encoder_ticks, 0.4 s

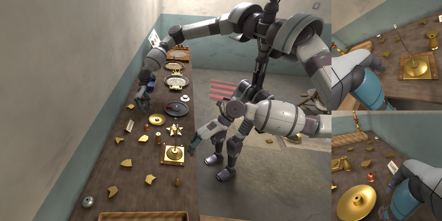R joints 75 51 -94 79 130 -27 -20, 711 -212 50, -22 53 -82, 92 39 0, 21, tips 21 29 153, 22 86 155, 9 55 93. L joints 44 63 -50 119 34 -65 54, 605 300 143, 0 0 -100, -100 0 0, 119, tips 22 14 152, 30 -130 154, 6 -130 154. Torso joints 549. Base. Camera 1062 763 839, -36 -70 -61, -90 43 4
2897,2632,976,2947,3532,1743,1815,21,21,29,153,22,86,155,9,55,93,2543,2767,1480,3405,2436,1309,2668,119,22,14,152,30,-130,154,6,-130,154,549,0,0,2048

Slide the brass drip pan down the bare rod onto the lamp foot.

2963,2638,962,2976,3523,1678,1830,21,22,29,153,23,87,155,9,54,93,2543,2766,1479,3404,2436,1309,2667,119,22,14,152,30,-130,154,6,-130,154,549,0,0,2048
